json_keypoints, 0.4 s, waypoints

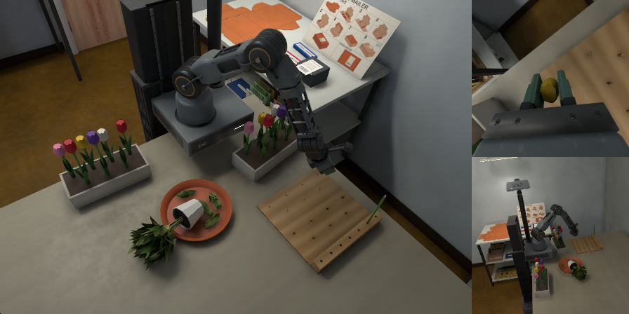R 505 294 89, 24 51 -83, 90 -44 -1, 26. Base. Camera 895 -476 1058, -49 41 -77, 59 81 5
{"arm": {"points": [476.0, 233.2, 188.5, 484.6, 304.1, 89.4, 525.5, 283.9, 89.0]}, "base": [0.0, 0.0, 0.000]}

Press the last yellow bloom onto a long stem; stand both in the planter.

{"arm": {"points": [543.1, 239.0, 269.7, 582.9, 296.9, 170.3, 607.7, 265.5, 170.1]}}
